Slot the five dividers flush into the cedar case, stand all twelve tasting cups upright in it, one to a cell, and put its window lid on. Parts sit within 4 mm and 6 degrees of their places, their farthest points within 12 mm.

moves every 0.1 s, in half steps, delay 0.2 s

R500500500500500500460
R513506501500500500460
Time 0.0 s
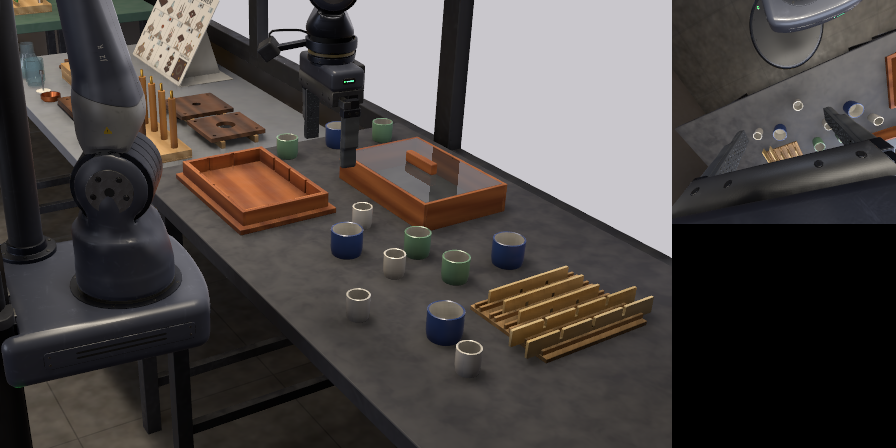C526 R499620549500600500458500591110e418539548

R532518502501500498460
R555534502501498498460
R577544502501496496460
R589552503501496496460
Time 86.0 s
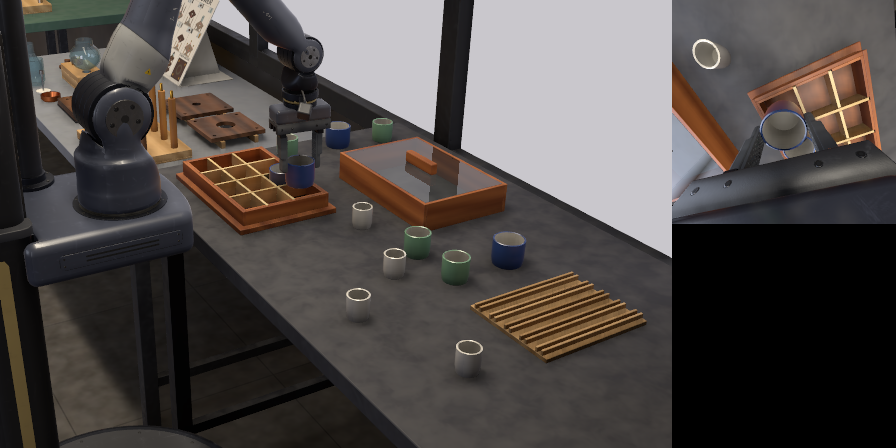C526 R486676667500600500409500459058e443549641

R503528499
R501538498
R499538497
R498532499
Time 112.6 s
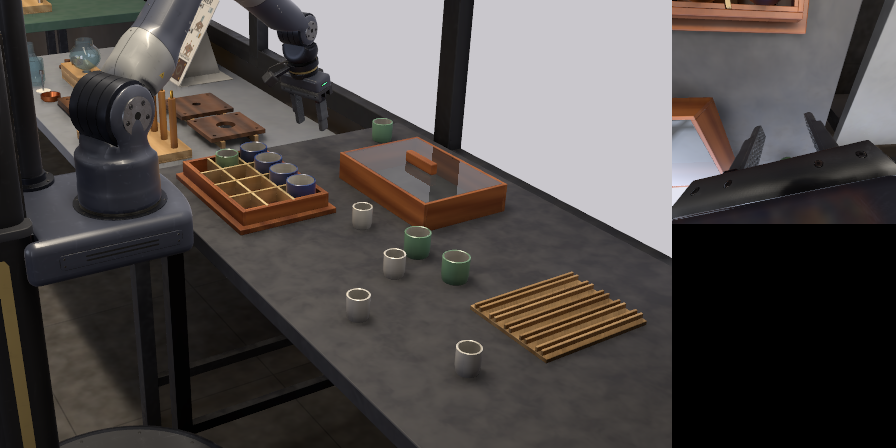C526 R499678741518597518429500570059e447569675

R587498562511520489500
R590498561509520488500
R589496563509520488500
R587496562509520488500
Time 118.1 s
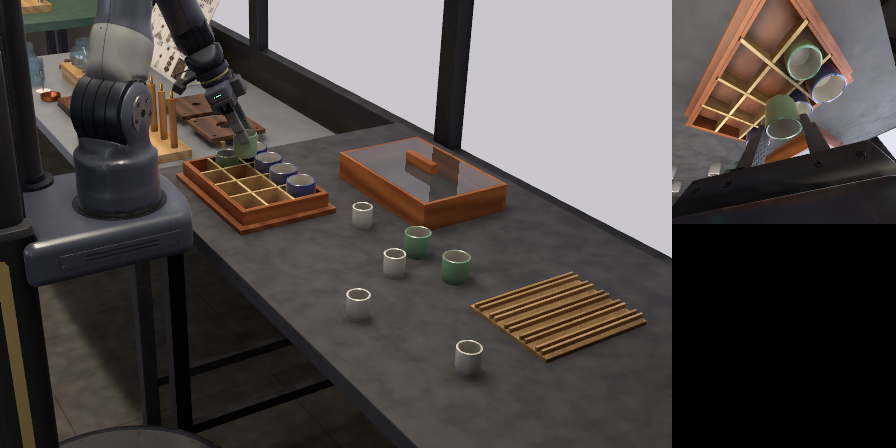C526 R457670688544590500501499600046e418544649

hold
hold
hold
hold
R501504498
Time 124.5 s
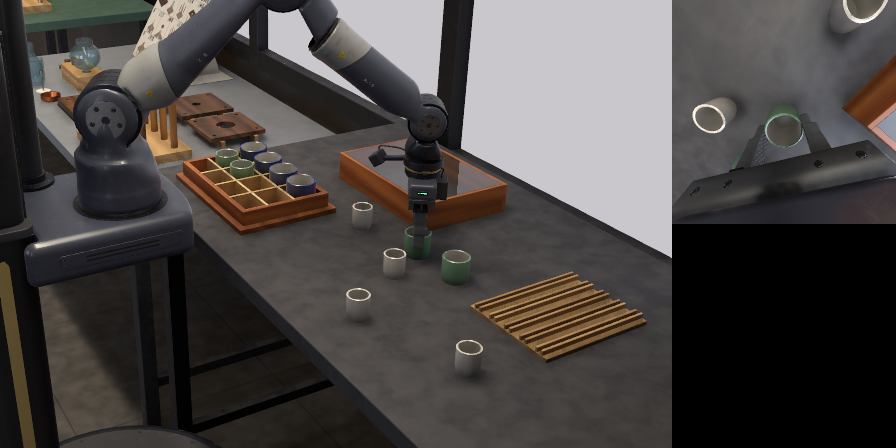C526 R541690620500600500508500600048e480574620

R497446501
R491424507
R477416515
R454430529
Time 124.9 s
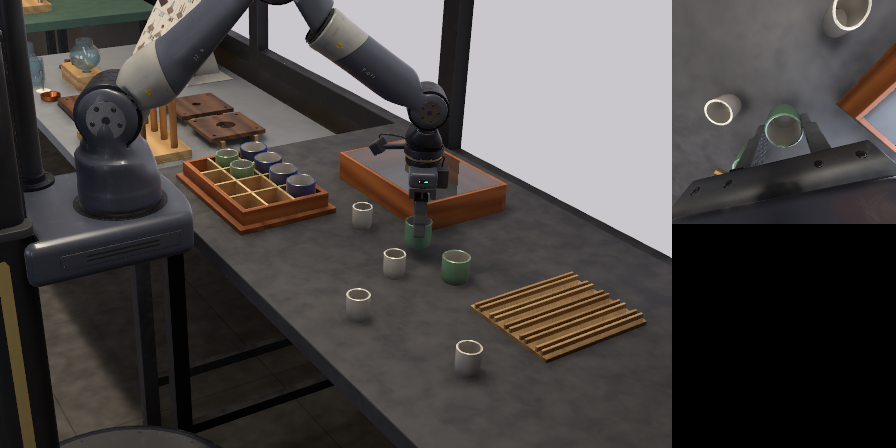C526 R540678621500600500508500600048e475568620

R431456546
R418480556500502500500
R413494558
R413500558
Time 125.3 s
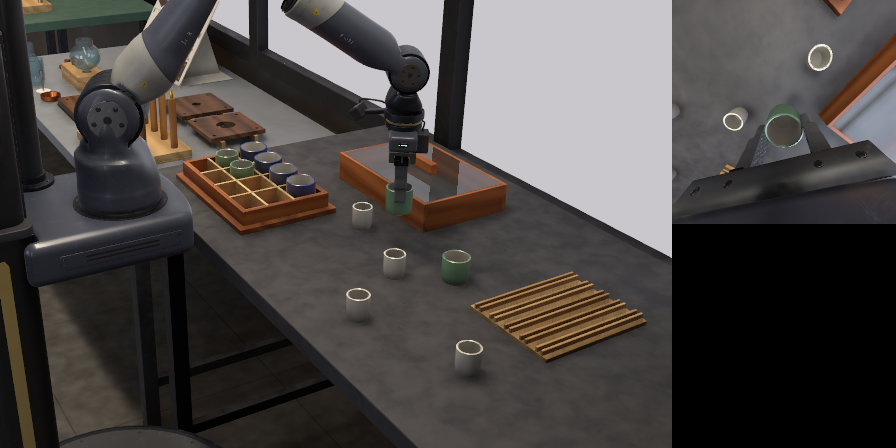C526 R525670631500600500509500600048e463557624

R413498558
R414498556
R411498558
R413500558502502501500
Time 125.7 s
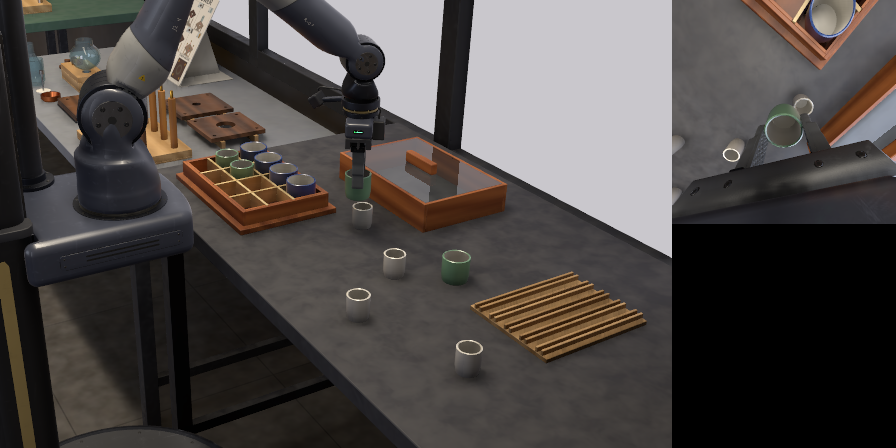C526 R509670642500600499509501600048e452551630

R413500558
R413498558
R414498556
R414498556
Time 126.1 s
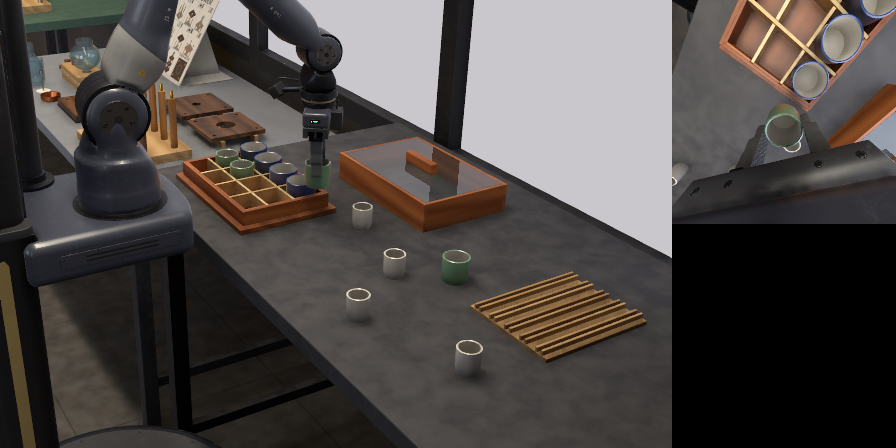C526 R490670655501600500510500600048e441546634

R415500559499502502500
R418500556
R424502552502502501500
R445510536
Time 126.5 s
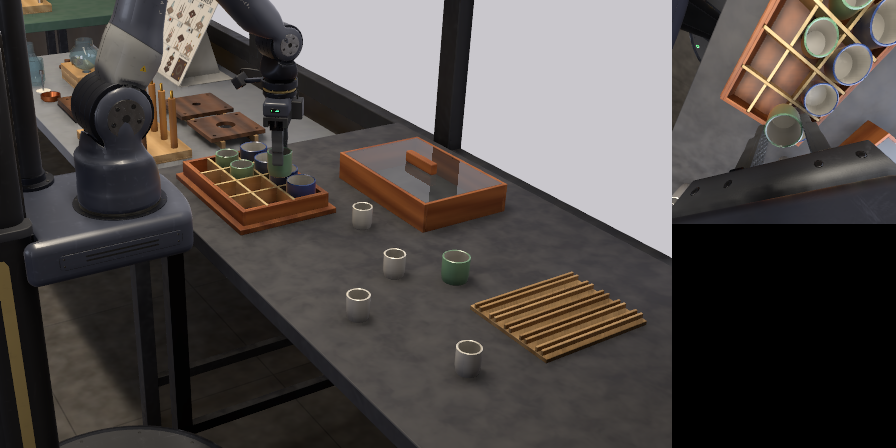C526 R472670667500600499511501599048e432544638

R470520521
R491516507
R497506501
hold
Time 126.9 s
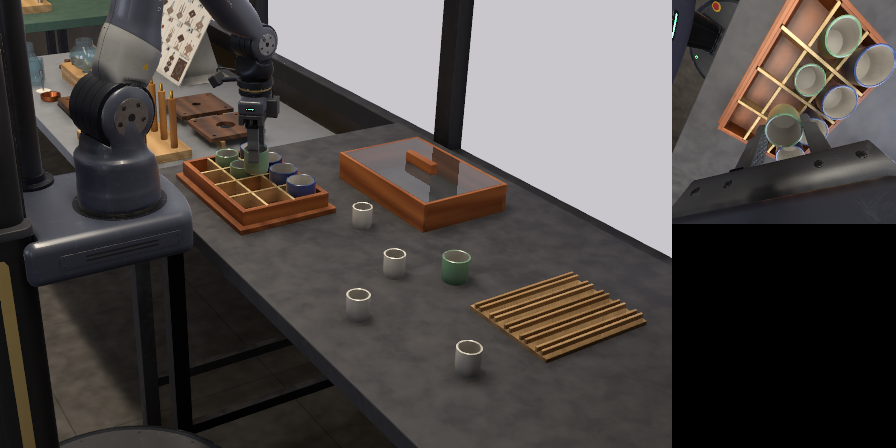C526 R464673673500600500511500599048e430544641

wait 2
R501506498
R501520498
R501534498
R499544497
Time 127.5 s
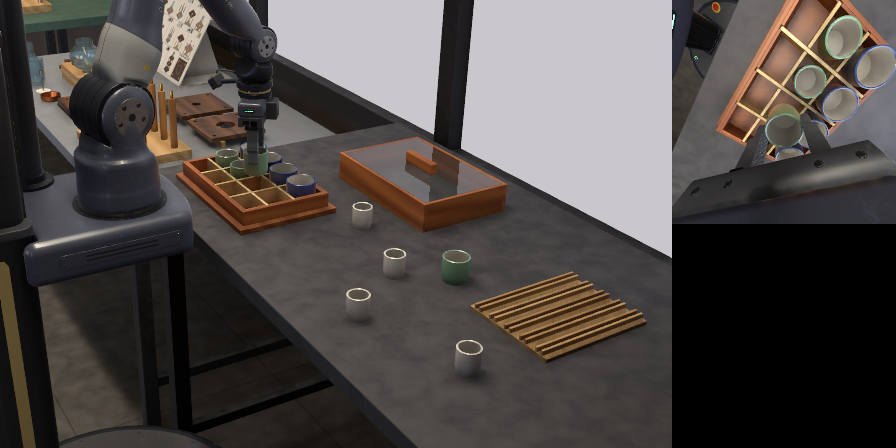C526 R464675673500600500511500599048e432545642

R499546497
R499540497
R501528498
R501512498
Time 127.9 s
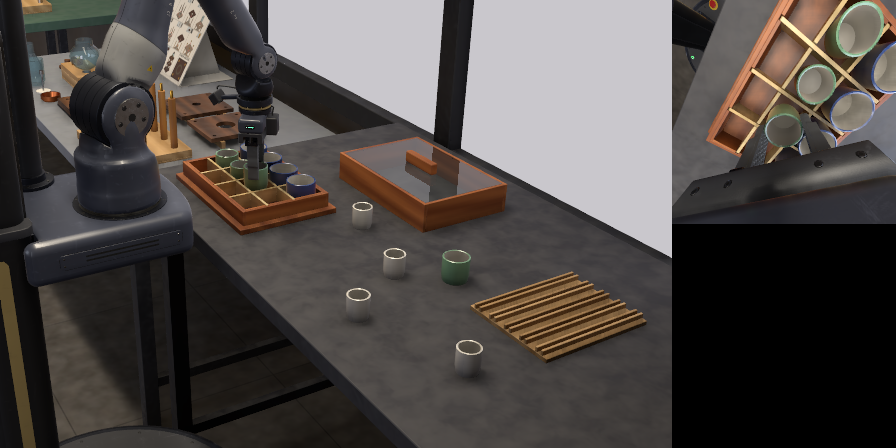C526 R464684673500600500511500599048e439549649

hold
hold
R498498499500500500511
hold
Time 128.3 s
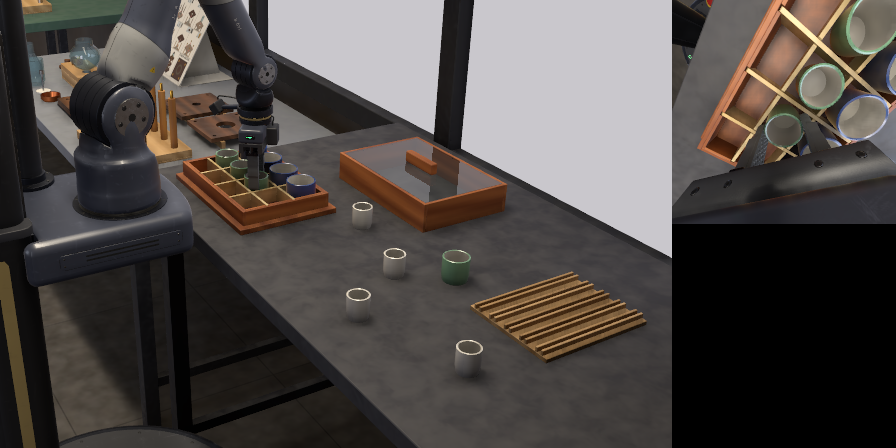C526 R464686673500600500511500599048e440550650

hold
R501500498
R501488498
R501462498
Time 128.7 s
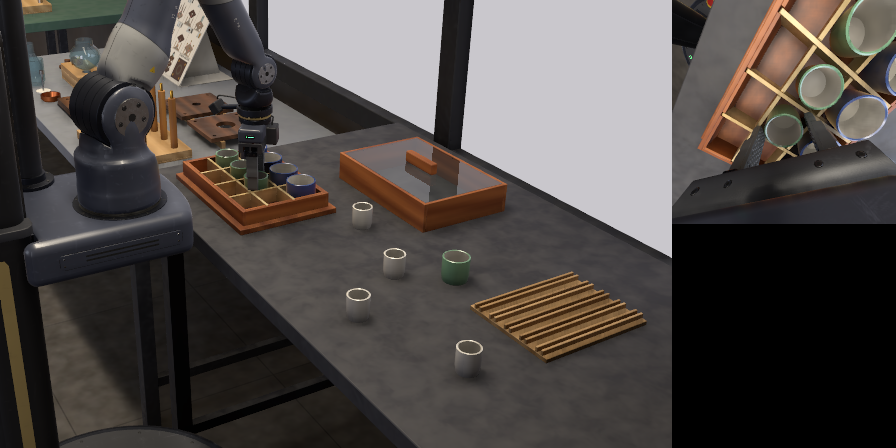C526 R464686673500600500511500599059e440550650

R511448487
R542464465
R569486443
R582496433
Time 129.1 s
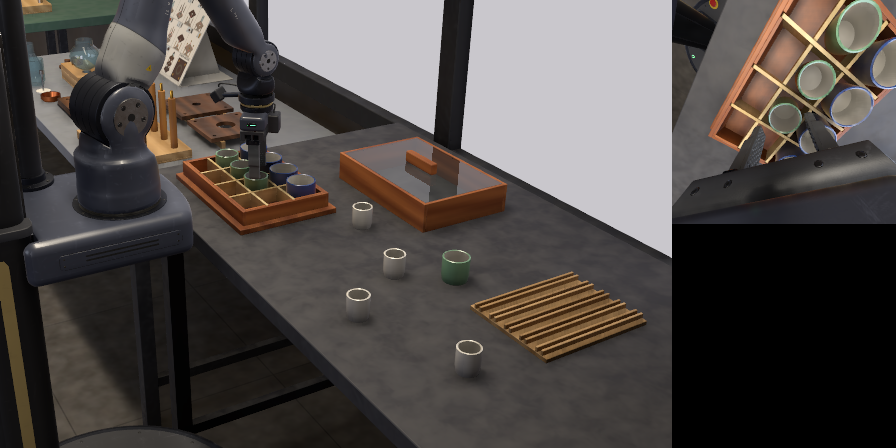C526 R468679670500600500511500599059e436547643

R585500430
R586500428
R587500427498502499500
R583500430
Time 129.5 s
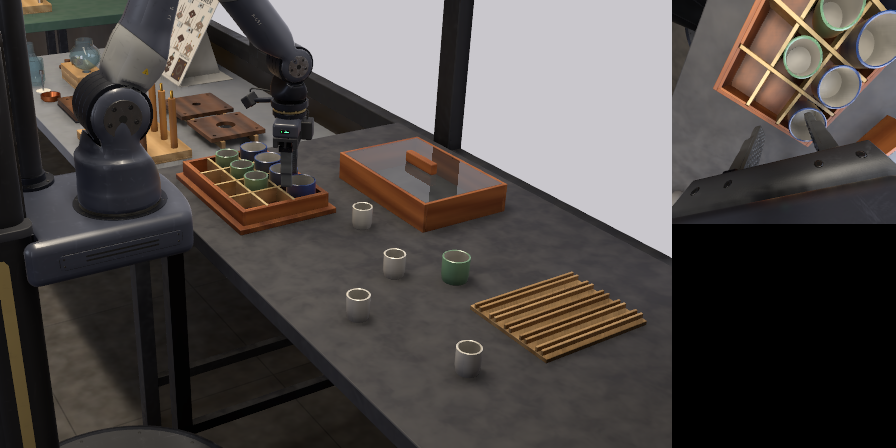C526 R486678655500600500511500599059e445548636

R586502428
R586500428
R585500430
R585500430501502498500
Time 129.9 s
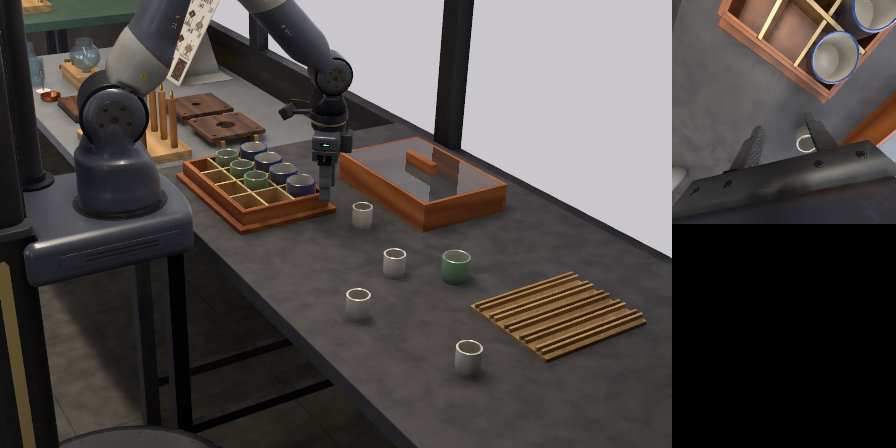C526 R504678640499600500512500599059e455552629

R583500430
R583500430498502499500
R583500431
R585500432
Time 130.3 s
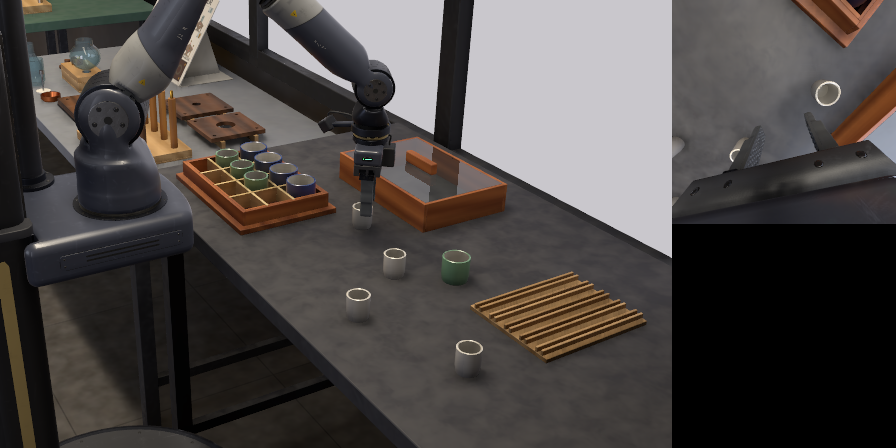C526 R522678625500600500513500599059e464558622

R583500430
R583500431
R583498431501502498500
R577498435
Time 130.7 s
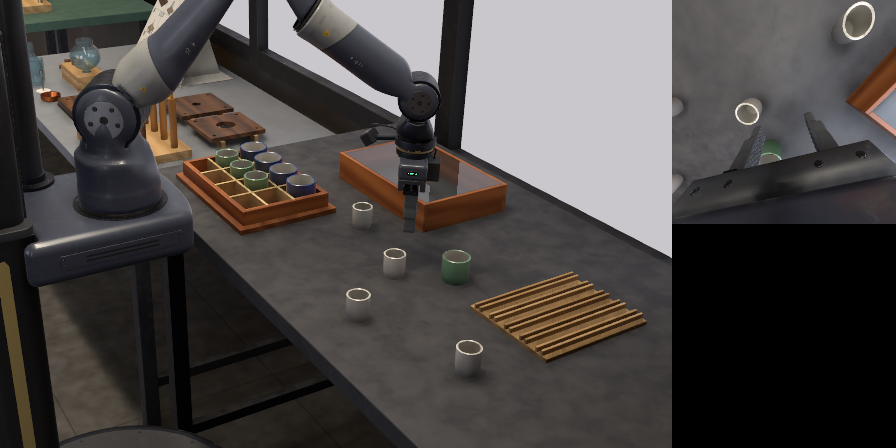C526 R541678610499600500514500599059e475568615

R565502444
R544510464
R525514480498500499500
hold
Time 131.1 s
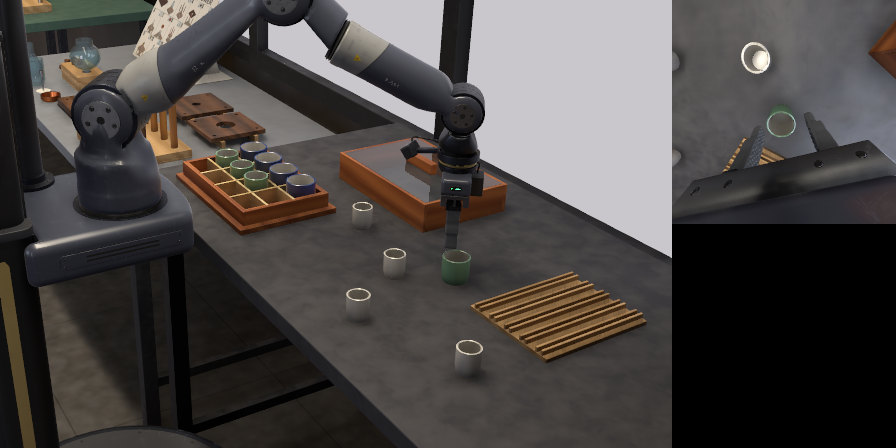C526 R555679598500600501515499599059e483578609

hold
hold
hold
hold
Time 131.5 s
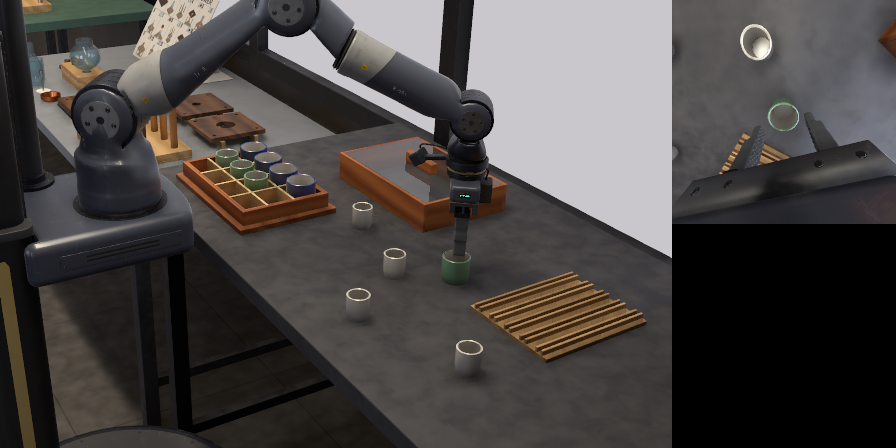C526 R556680597500600500515500599059e484580608

R498504499
R496520500
R494534500
R496538500
R498532499
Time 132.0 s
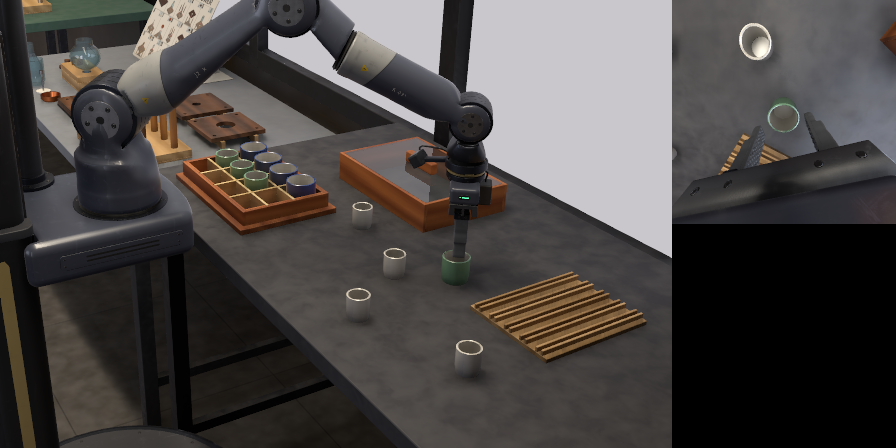C526 R555683597500600500515500599059e485582608

R497518501
R498508499
hold
hold
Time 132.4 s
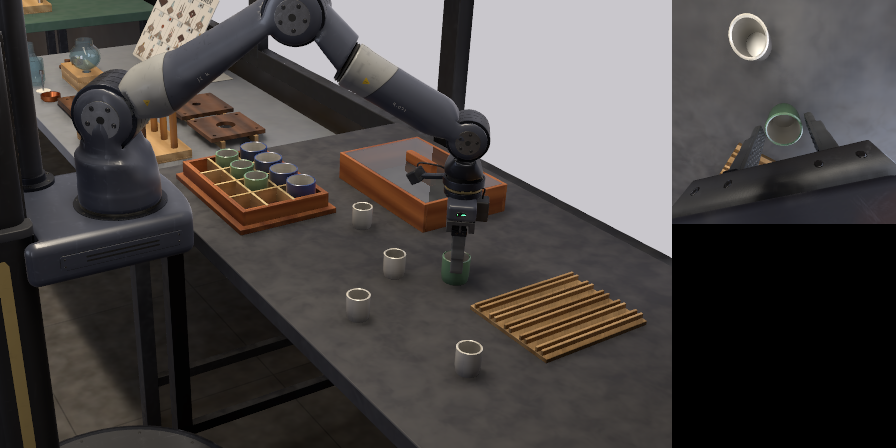C526 R555689597500600500515500599059e486584608

hold
R497498501500500500480
hold
hold
hold
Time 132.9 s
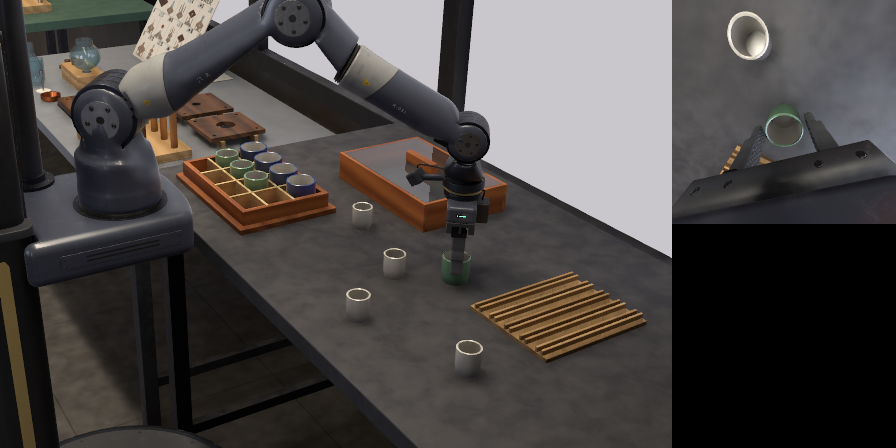C526 R555690597500600500515500599055e486584608

hold
hold
R498488499
R498460499
R494432504
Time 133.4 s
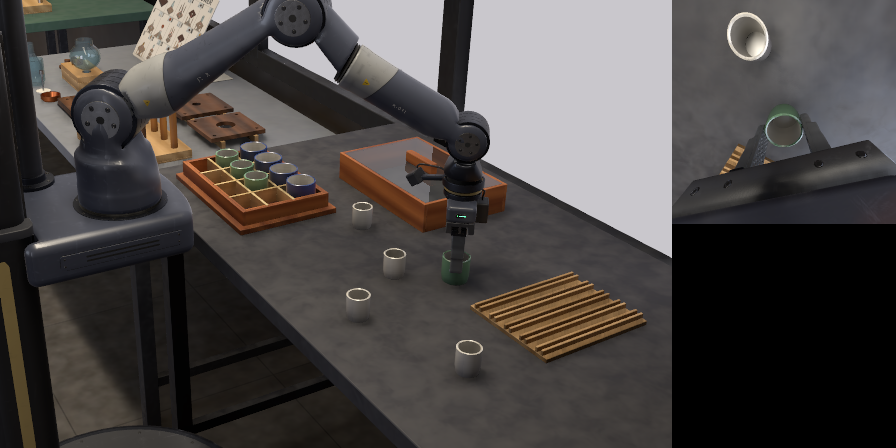C526 R555689597500600500515500599048e486584608

R482414514
R461418528
R435444545
R417472560500498500500
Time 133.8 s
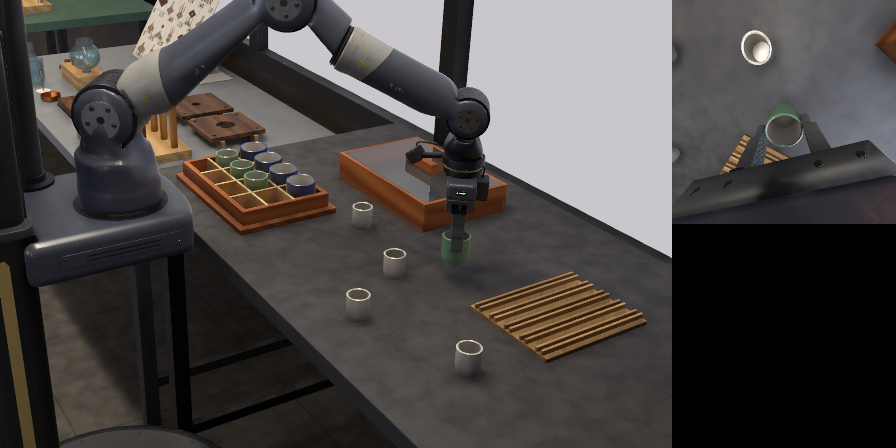C526 R553675599500600500515500599048e479573610

R408490565
R407496567
R407498569
R407498567502498501500
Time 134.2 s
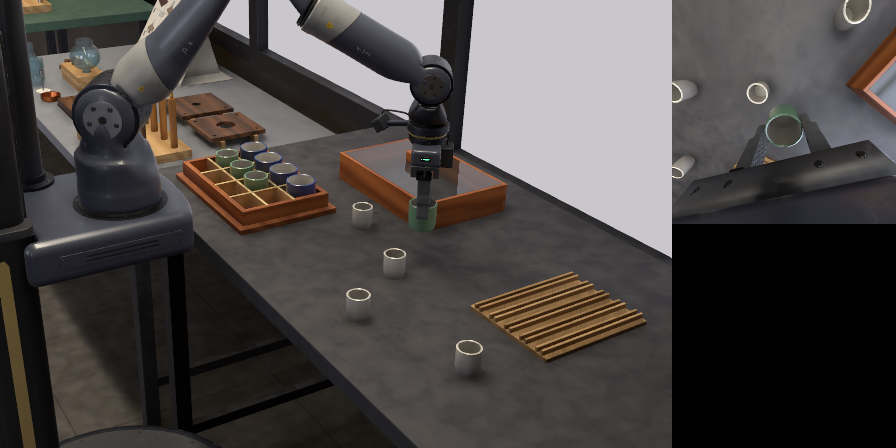C526 R533670614500600499514500599048e466560617

R407498567
R408498565500498500500
R407500567
R407500567
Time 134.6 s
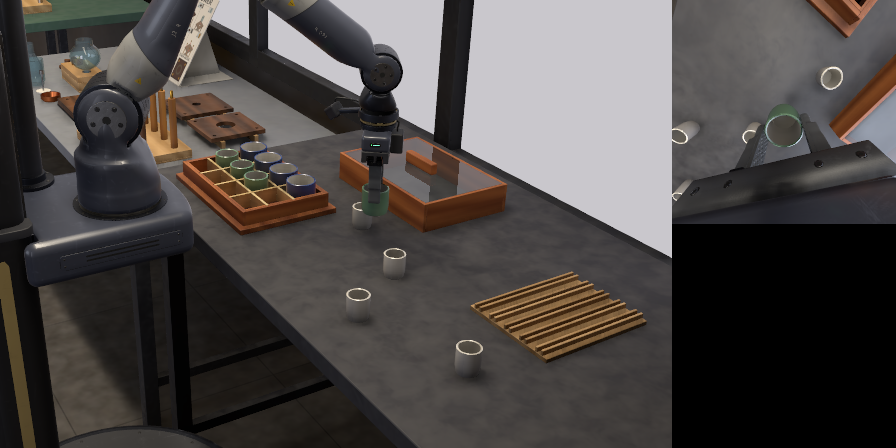C526 R513670628501600500512500599048e454551624

R410498566501498503500
R408498565
R408498565502498501500
R408500565
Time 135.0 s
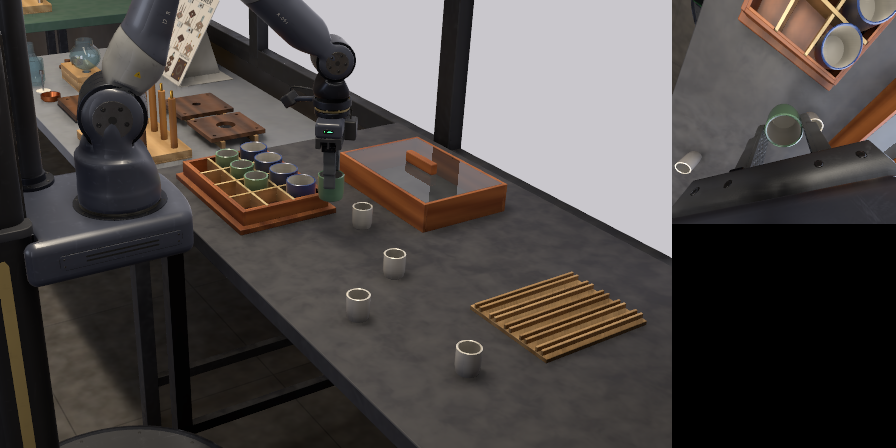C526 R494670643500600499511501599048e442546629

R413500565
R428506553
R455518534
R478522517
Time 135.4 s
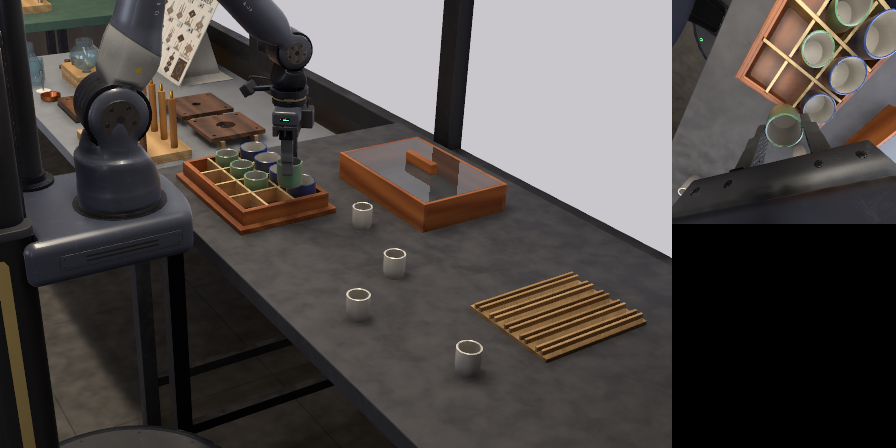C526 R477670655501600499511500599048e432543633

R493514506
R500504500500498500500
hold
hold
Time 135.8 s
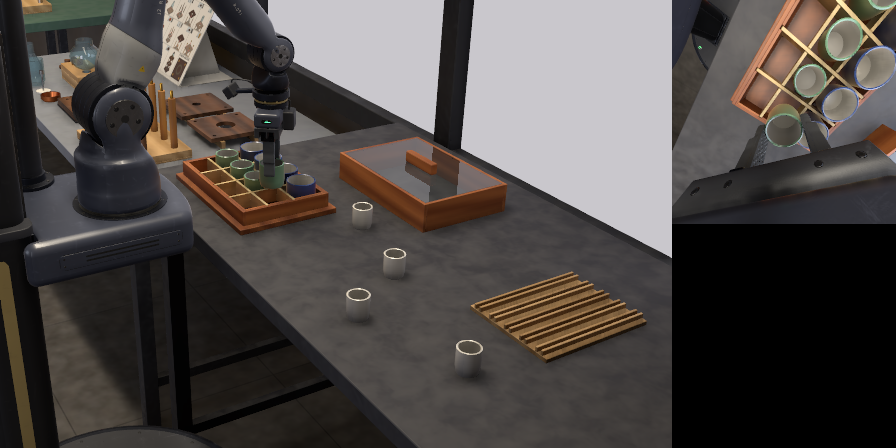C526 R472674659500600500511500599048e434544635

hold
R501504498
R501520496
R503536497
R503546499
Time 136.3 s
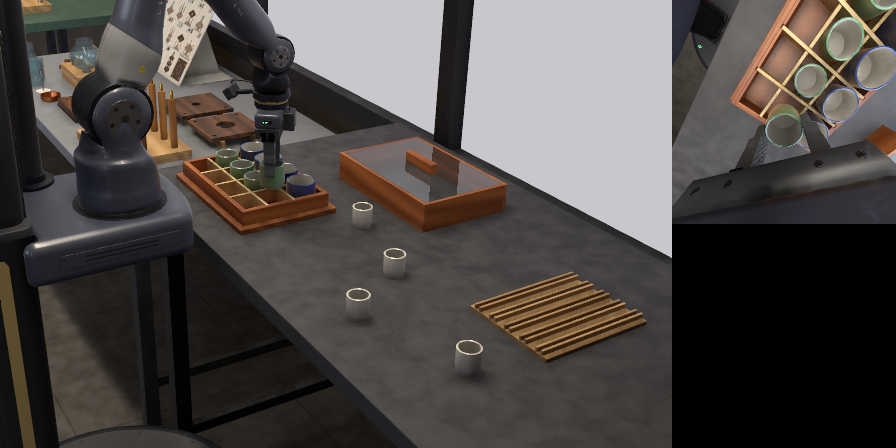C526 R473676658500600500510500600048e436545636

R501546498
R499538497
R499528497
hold
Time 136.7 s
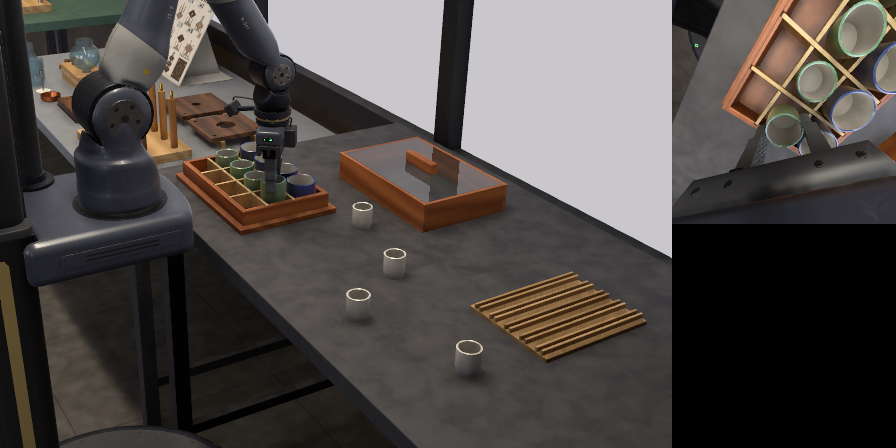C526 R473684658500600500510500600048e444549641

hold
R500502500502500501511
hold
R500500500
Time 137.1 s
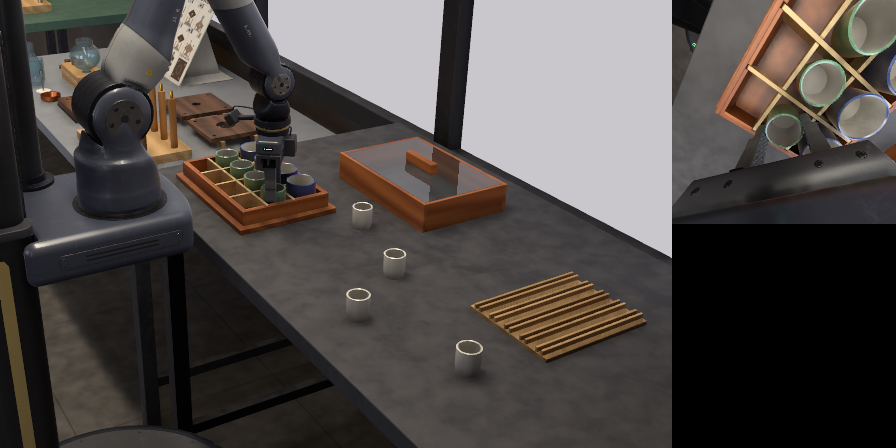C526 R473686658500600500510500600048e445550642

R500500500500500500500
R500498500
R500476500
R503450499
